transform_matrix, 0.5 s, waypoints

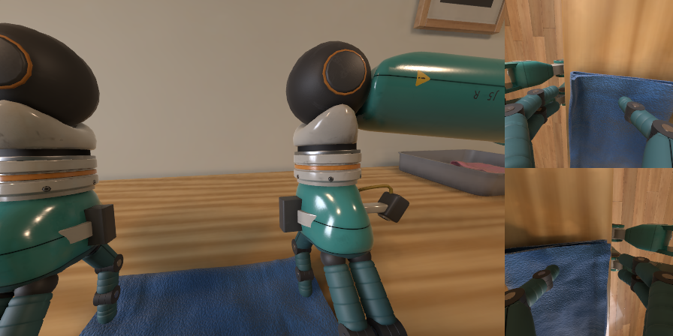R 318 -110 55, -22 -1 -98, -98 0 22, 80, tips 0 -49 145, 12 48 147, -12 48 147. L 323 130 56, -23 1 -97, 97 0 -23, 80, tips 0 49 146, 12 -48 146, -12 -48 147. Base. Head -9 17. Camera 200 -14 261, 94 -14 -30, -15 -99 0
right matrix: 0.004 -0.976 -0.217 0.318 -1.000 -0.003 -0.006 -0.110 0.005 0.217 -0.976 0.055; gripper: 0.080; thumb: 0.000 -0.049 0.145; index: 0.012 0.048 0.147; middle: -0.012 0.048 0.147
left matrix: 0.005 0.974 -0.227 0.323 1.000 -0.004 0.005 0.130 0.004 -0.227 -0.974 0.056; gripper: 0.080; thumb: 0.000 0.049 0.146; index: 0.012 -0.048 0.146; middle: -0.012 -0.048 0.147
base: 0.000 0.000 0.000
head: -0.148 0.302

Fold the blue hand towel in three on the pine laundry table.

right matrix: 0.004 -0.983 -0.183 0.317 -1.000 -0.002 -0.010 -0.110 0.010 0.183 -0.983 0.063; thumb: 0.000 -0.049 0.146; middle: -0.012 0.048 0.146
left matrix: 0.004 0.980 -0.198 0.322 1.000 -0.002 0.009 0.130 0.008 -0.198 -0.980 0.064; thumb: 0.000 0.050 0.146; index: 0.012 -0.049 0.146; middle: -0.012 -0.049 0.146
head: -0.147 0.303
